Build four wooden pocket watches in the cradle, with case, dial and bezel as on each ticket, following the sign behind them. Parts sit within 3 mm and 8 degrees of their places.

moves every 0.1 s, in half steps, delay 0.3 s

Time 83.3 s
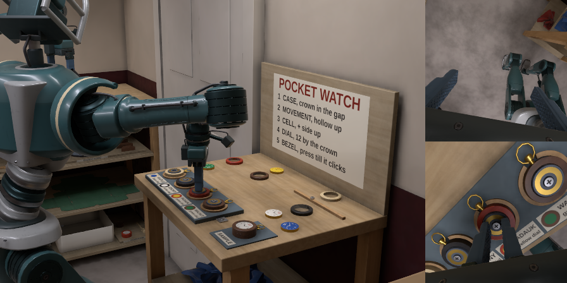C517 R491636581500600500494500400017e508562510 L377574670501600500570500429110e305538663

R603484490
R615492488e496498493
R619494490
R619496490
R620500488
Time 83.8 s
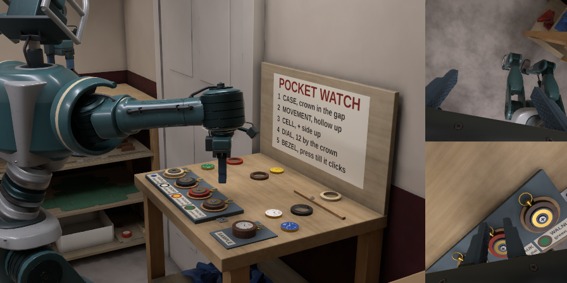C517 R510631580499600500494500400022e507563506 L377574670501600500570500429110e305538663

R620502488
R619504490
R614508491
R607510491e515504558
R587512492e515508558
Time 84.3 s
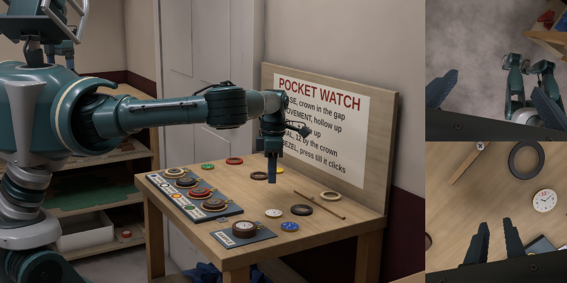C517 R547630577499600500494500400022e509563513 L377574670501600500570500429110e305538663

R564512496e508508548
R538510499
R516506500
R503502500
hold
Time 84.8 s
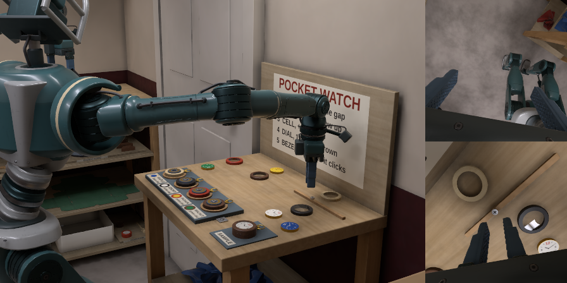C517 R567633575500600500494500400022e512564525 L377574670501600500570500429110e305538663

hold
R500516500
R500532500
R500536500
R501532502
R500522500
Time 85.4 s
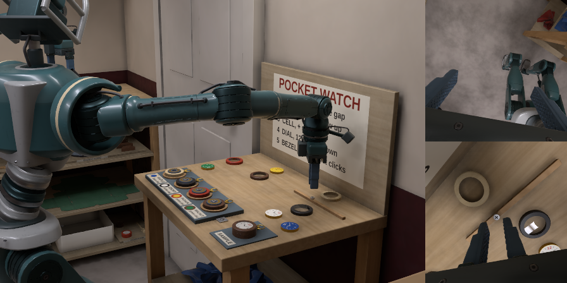C517 R568634575501600500494500400022e512565527 L377574670501600500570500429110e305538663

R500514500
R500506500
R500502500500500500478
hold
R500500500
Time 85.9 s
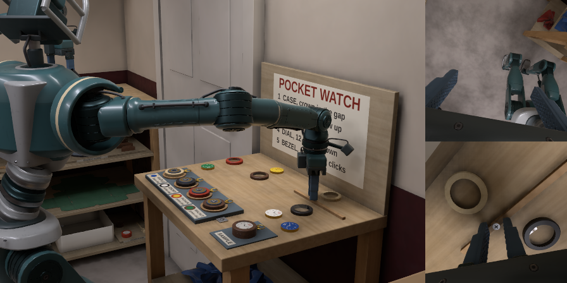C517 R568642575500600500494500400022e512569528 L377574670501600500570500429110e305538663

hold
R500498500
R500488500
R497474503
R476460512
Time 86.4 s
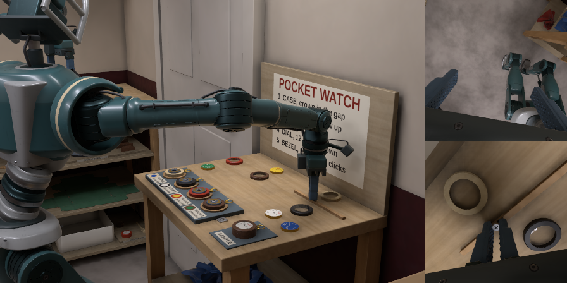C517 R568642575500600500494500400010e512569528 L377574670501600500570500429110e305538663

R451452525
R425456539
R405466548
R394476554e494478487
R393484555e496478498
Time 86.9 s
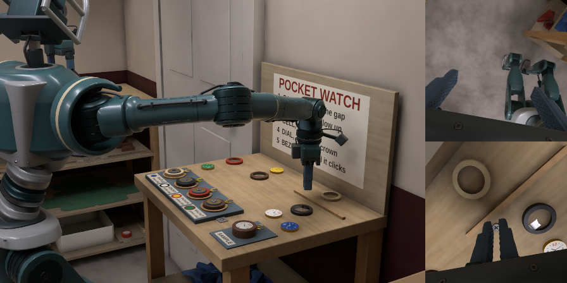C517 R563634578501600500494500400010e512565524 L377574670501600500570500429110e305538663

R393488555e499482511
R393492555e500484518
R391494557e501484530
R391496557e502484540
R391498557e501484551
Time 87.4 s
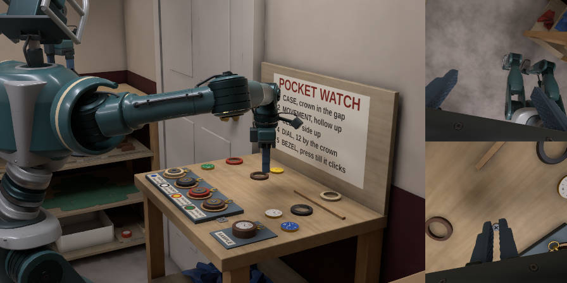C517 R535628592501600500494500400010e510559522 L377574670501600500570500429110e305538663

R391500557e499484558
R393502555e497486568
R394504554e493486573
R400508552e489488577
R409510547
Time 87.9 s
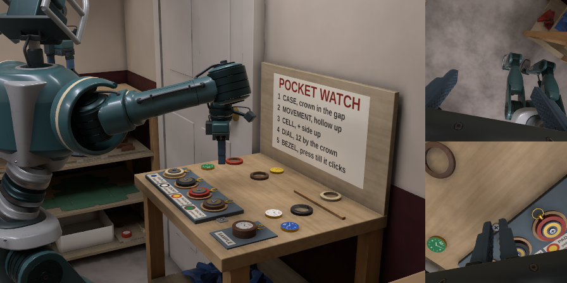C517 R504627607500600500494500400010e510554534 L377574670501600500570500429110e305538663

R430510535
R454508523
R476504512
hold
hold
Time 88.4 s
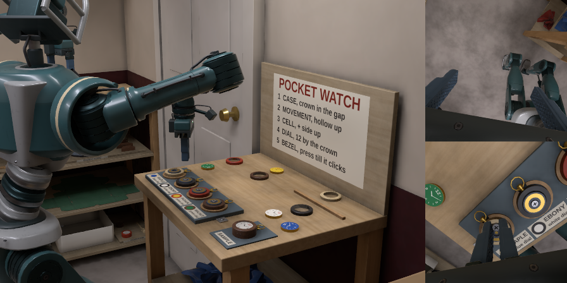C517 R478629620500600500494500400010e507551553 L377574670501600500570500429110e305538663

hold
hold
R490506500
R480512501
R478518502
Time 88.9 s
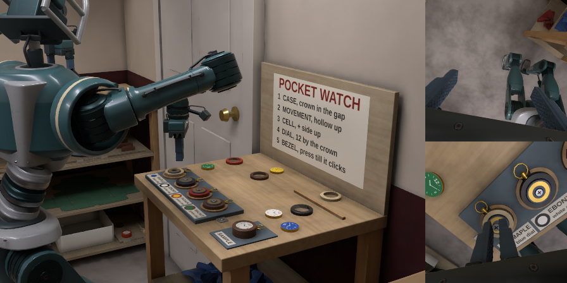C517 R475629621499600500494500400010e506552556 L377574670501600500570500429110e305538663

R484520503
R491522502
R497524500
R500520500
R500512500
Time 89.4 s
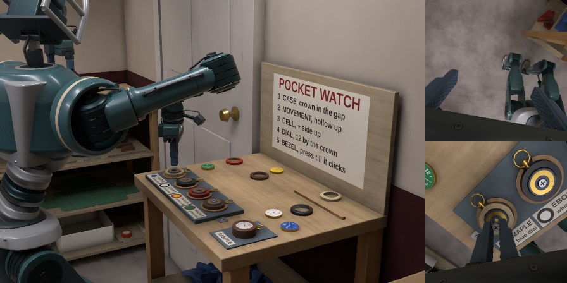C517 R470634622499600500494500400010e506553559 L377574670501600500570500429110e305538663

R500508500
R500506500
R500504500
hold
hold
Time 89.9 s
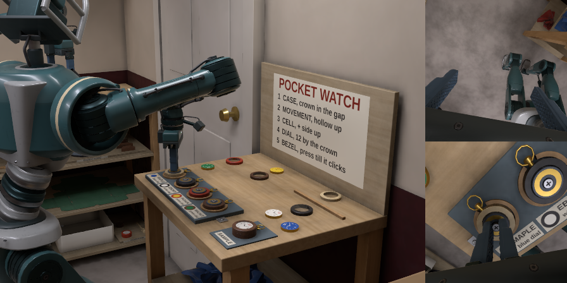C517 R470638621499600500494500400010e506555560 L377574670501600500570500429110e305538663

R500500500500500500510
R500500500500500500507
hold
hold
R500498500
R500488500
